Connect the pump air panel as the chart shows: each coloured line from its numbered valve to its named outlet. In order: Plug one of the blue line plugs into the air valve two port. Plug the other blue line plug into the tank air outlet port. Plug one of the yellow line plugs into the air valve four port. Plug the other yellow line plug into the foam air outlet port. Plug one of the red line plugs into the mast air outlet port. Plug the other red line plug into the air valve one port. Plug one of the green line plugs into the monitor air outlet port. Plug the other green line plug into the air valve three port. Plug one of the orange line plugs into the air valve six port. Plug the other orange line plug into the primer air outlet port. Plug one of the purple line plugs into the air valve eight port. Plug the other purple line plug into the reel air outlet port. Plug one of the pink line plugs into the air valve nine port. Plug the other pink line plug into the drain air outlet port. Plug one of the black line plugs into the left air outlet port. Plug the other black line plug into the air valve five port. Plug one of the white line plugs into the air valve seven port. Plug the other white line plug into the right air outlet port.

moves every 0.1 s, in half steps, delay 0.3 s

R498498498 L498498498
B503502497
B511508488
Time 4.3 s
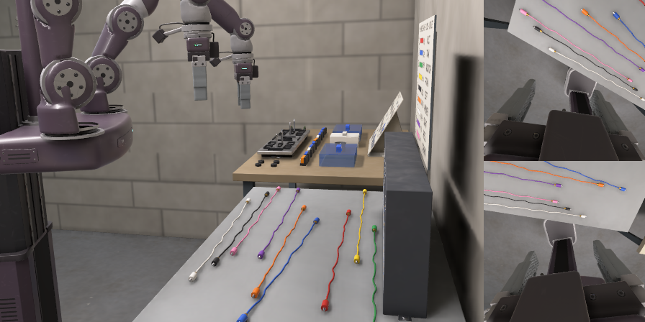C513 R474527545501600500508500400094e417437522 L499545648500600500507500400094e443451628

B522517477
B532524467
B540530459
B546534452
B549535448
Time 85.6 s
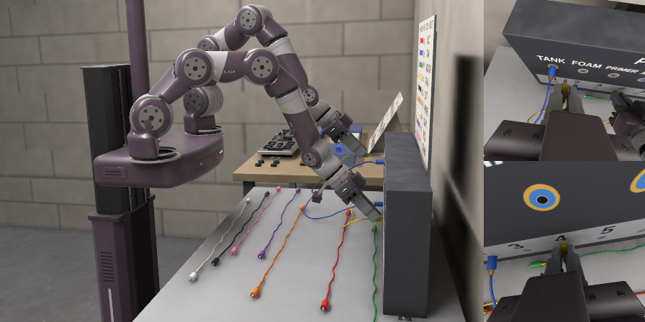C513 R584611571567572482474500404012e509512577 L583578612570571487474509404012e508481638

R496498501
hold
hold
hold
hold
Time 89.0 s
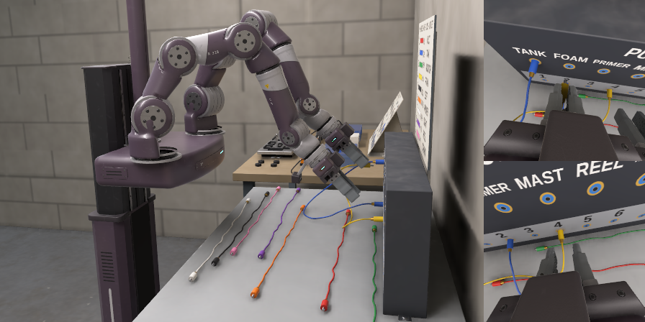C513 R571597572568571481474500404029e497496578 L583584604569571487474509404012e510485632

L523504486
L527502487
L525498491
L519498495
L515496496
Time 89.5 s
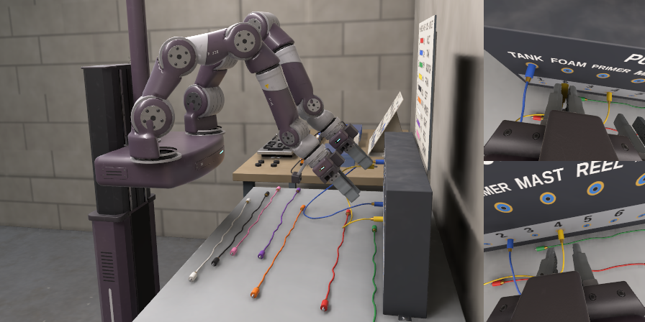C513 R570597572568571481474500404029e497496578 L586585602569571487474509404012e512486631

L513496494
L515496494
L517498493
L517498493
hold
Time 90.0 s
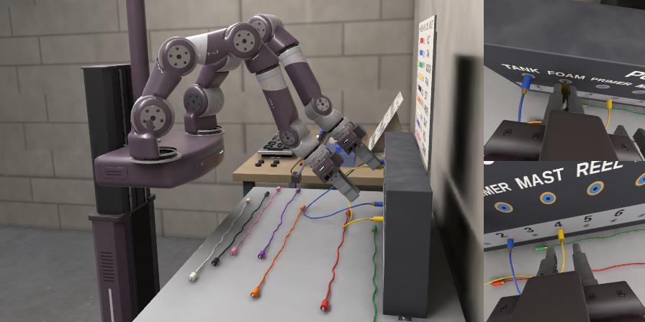C513 R570597572568571481474500404029e497496578 L590585601569572488474509404012e515488630

hold
L500498500
L492498502
L490498501
hold
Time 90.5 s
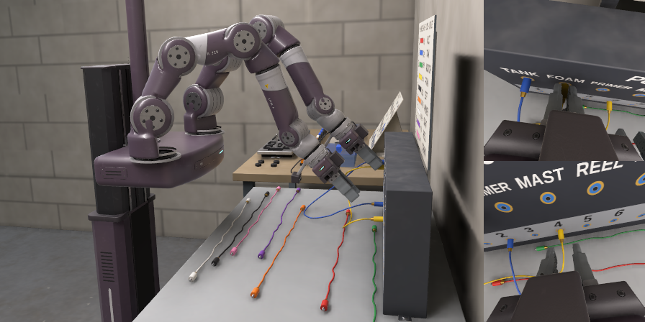C513 R570597572568571481474500404029e498496578 L592585601569571488474509404012e516489630

hold
hold
L496496501500500500500
hold
hold
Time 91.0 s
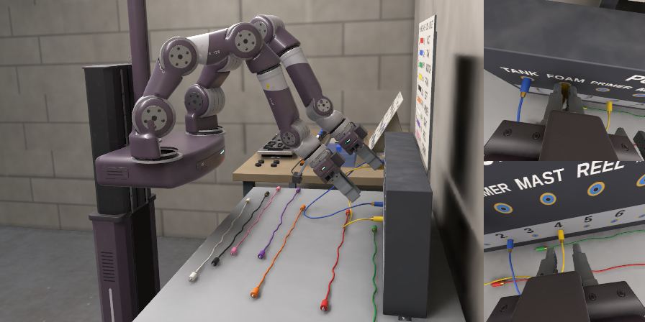C513 R571597572568571481474500404029e497496578 L592585601570570487474509404012e515488630

hold
L498498501
hold
hold
hold
L498498501500500500517
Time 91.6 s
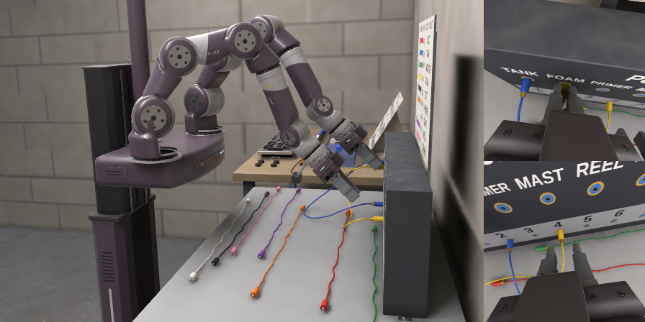C513 R570597572568571481474500404029e497496578 L592585601570570487474509404012e515488630

hold
hold
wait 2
R489500480500510500500
R473504451498524501500
R466506433498534499500
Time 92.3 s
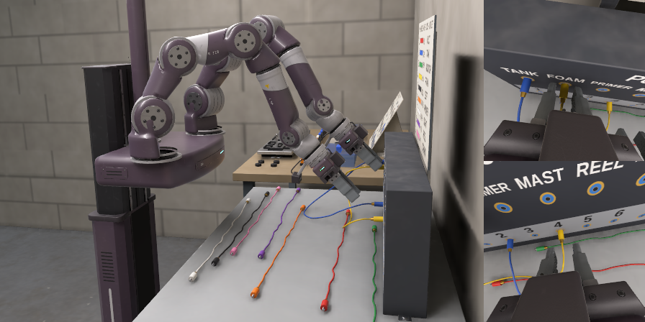C513 R571597572568571481474500404029e497496578 L592585601570571487474509404029e515489630

R466508426499538498500
R468510426500540500500
R472510425500540500500
R474508424498540501500 L472486503500496500500
R470508425498540501500 L432466508501492502500
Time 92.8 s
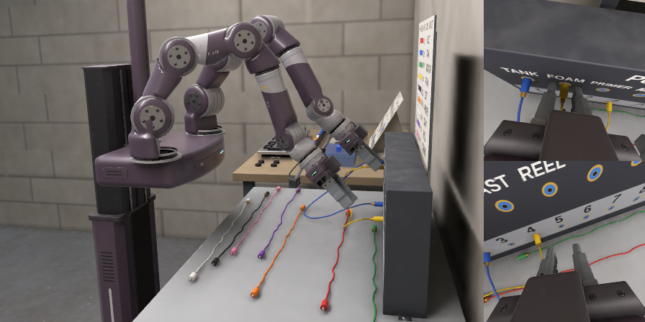C513 R565599559562571467453500412029e498496576 L592585601570571487474509404029e515489630

R468508426498538501500 L412462503498484501500
R466508426498538501500 L413476492498474501500
R468508426499540498500 L425496481498468501500
R470510425499540498500 L434506476499464502500
R468510428498538501500 L438510475497464503500
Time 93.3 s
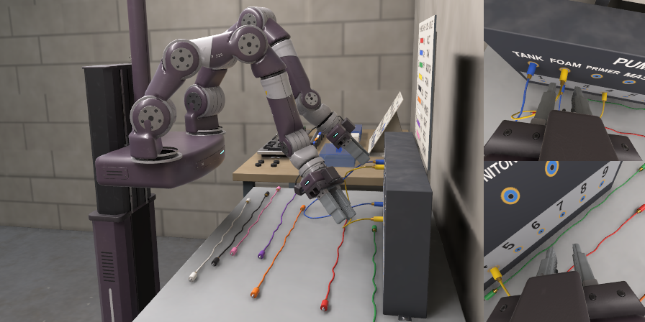C513 R557602539546571447425499434029e501498570 L580580602570571491480508402029e507482630

R468508428498538501500 L438510475496464501500
R467506430500538500500 L438508477498464499500
R467506430500538500500 L436510478498464501500
R467508430498538501500 L438510475498464501500
R467508430498540499500 L436512476498464501500
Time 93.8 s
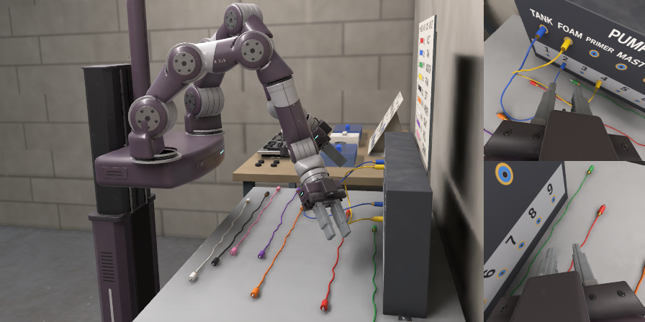C513 R549605519525571434407500464029e505502561 L562580595570571511511504401029e498481619

R467510430498540499500 L436510476498464499500
R467510430498538501500 L436512476498464499500
R467514430498538501500 L436516476496464499500
R467522432498538501500 L436524478498466499500
R476520450500528500500 L450522484498474501500
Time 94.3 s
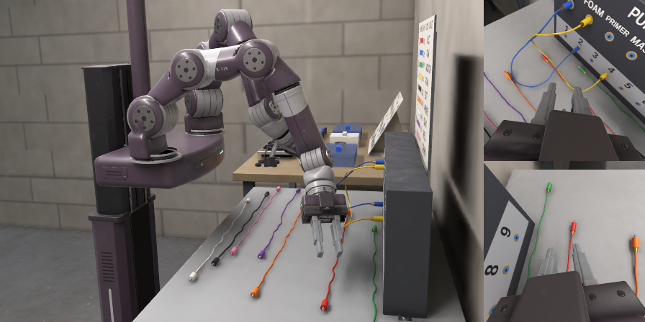C513 R541608499500571429400500500029e507507550 L546583589563571532543502410029e491486608

L478510494
hold
R499494504498500499500
hold
hold
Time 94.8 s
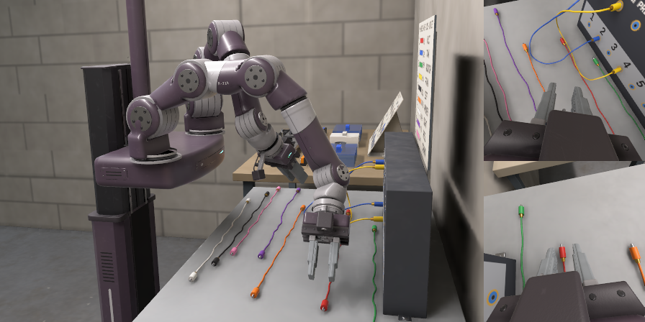C513 R534613485481571432404499527029e509515540 L533587583554571545564500423029e487493600

hold
R501498502
R503496503 L499500504
hold
hold
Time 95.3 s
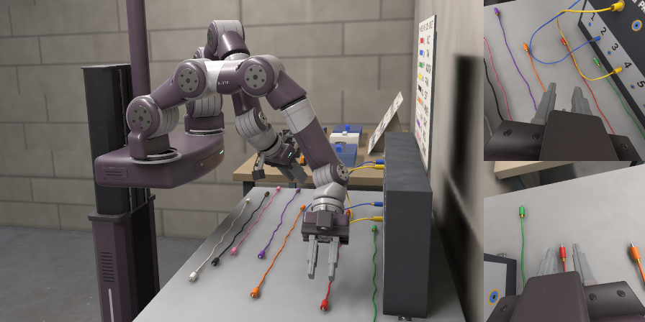C513 R534612485481571432404500527029e508515541 L533587583554571545564500423029e487493600

hold
R503524495500502500500
R507548488500506500500
R505552486 L501498502
R498542492
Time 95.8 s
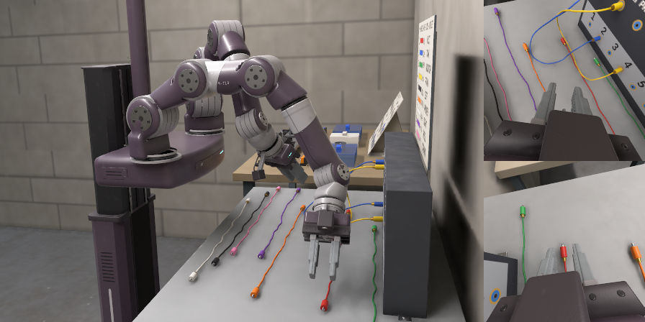C513 R535613485481571432404500527029e509515541 L533588584554571545564500423029e487493600

R496528499
R497518503
R499508502
hold
hold
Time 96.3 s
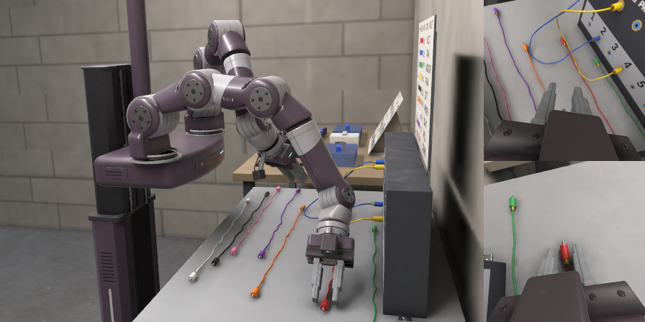C513 R536624482479571432404499529029e511527538 L533588584554571545564500423029e487493600

R499502502500500500471
hold
hold
hold
R492498502
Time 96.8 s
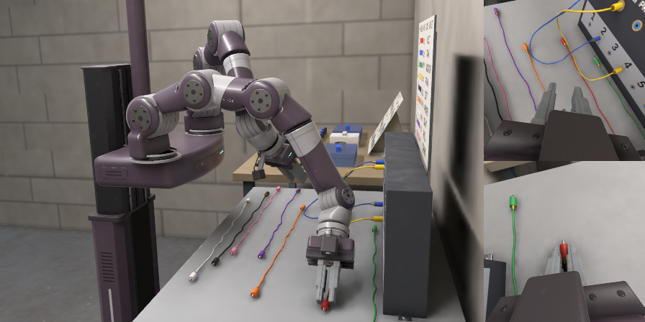C513 R536625482479570432404500529012e511528538 L533588584554571545564500423029e487493600

R474470503502502501500
R456438505502504499500
R446422506500510500500
R441420505499512502500
R443420505501514502500
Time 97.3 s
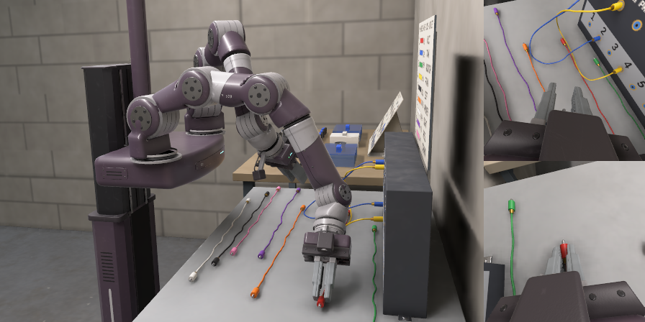C513 R533621482479571433404500530012e510525538 L533588583554571545564500423029e487493600

R441422505501516502500
R441422505499518502500
R441422505499516502500
R441420505500516500500
R439422506500518500500
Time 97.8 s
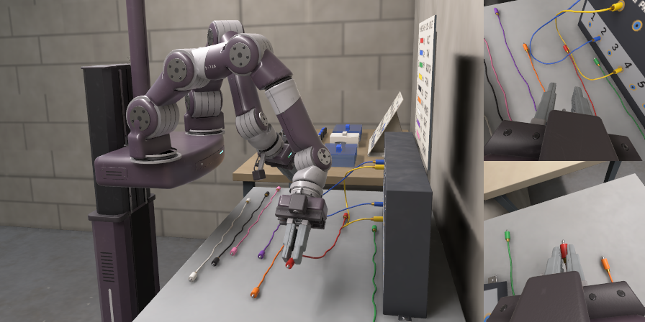C513 R518600483472571435408500540012e501503538 L533588584554571545564500423029e487493600

R438426506501518502500
R431428506501518502500
R425438507501518502500
R418448511499518502500
R412460513499518502500
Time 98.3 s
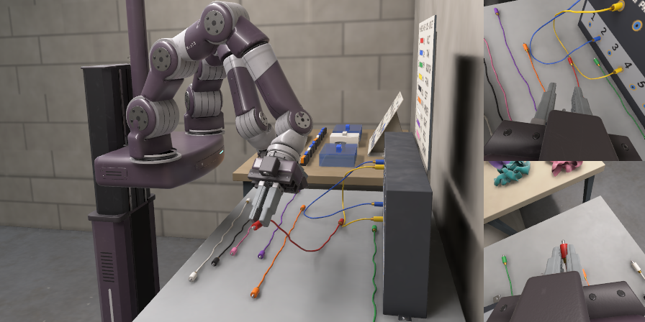C513 R502581484463571440415500552012e489486541 L533588584554571545564500423029e487493600

R409470514501516502500 L498502499
R407476514500516500500 L496522478
R405480515500516500500 L494544454
R405482515501516502500 L493556442499500498500
R407482514501516502500 L493558442499500498500
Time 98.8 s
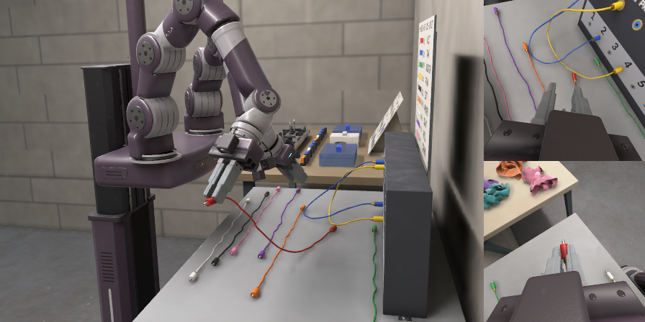C513 R479570486455571446423500564012e474475544 L533588583554571545564500423029e487493599

R405480517501518502500 L493558444
R405480517501516502500 L491558444
R407482516498516501500 L492560448
R411482515498516501500 L494560454
R443488511501510502500 L495538472
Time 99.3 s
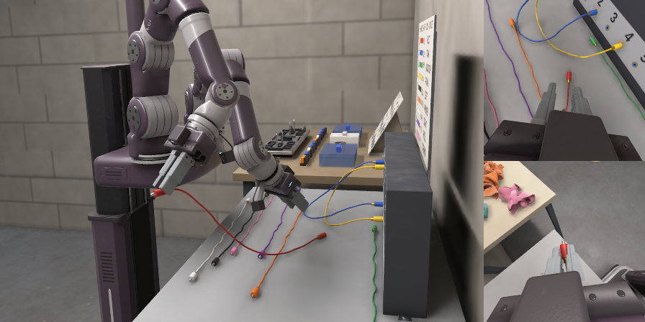C513 R454566490448571453433500575012e460469547 L531604567554571546565500424029e487511589

L497514490
hold
hold
hold
hold
